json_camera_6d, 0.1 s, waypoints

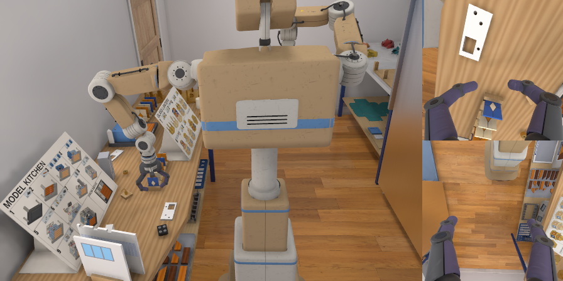R 344 -251 1552, 7 87 48, -99 2 10, 126, tips 0 -74 146, 0 74 147. L -244 209 1477, 7 87 48, -95 20 -22, 50, tips 0 34 132, 0 -33 132. Base. Camera 959, -7 -87 -49
{"right": {"position": [0.344, -0.251, 1.552], "rotation": [-0.079, 0.489, -0.869, -0.994, 0.024, 0.103], "gripper": 0.126, "thumb": [0.000, -0.074, 0.146], "index": [0.000, 0.074, 0.147]}, "left": {"position": [-0.244, 0.209, 1.477], "rotation": [0.291, 0.446, -0.846, -0.954, 0.200, -0.223], "gripper": 0.050, "thumb": [0.000, 0.034, 0.132], "index": [0.000, -0.033, 0.132]}, "base": [0.000, 0.000, 0.000]}

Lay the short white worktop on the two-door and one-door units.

{"right": {"position": [0.344, -0.251, 1.552], "rotation": [-0.079, 0.490, -0.868, -0.994, 0.023, 0.103], "gripper": 0.126, "thumb": [0.000, -0.074, 0.146], "index": [0.000, 0.074, 0.147]}, "left": {"position": [-0.204, 0.249, 1.448], "rotation": [0.020, 0.488, -0.872, -0.997, 0.073, 0.018], "gripper": 0.050, "thumb": [0.000, 0.033, 0.133], "index": [0.000, -0.033, 0.132]}, "base": [-0.001, 0.000, 0.000]}
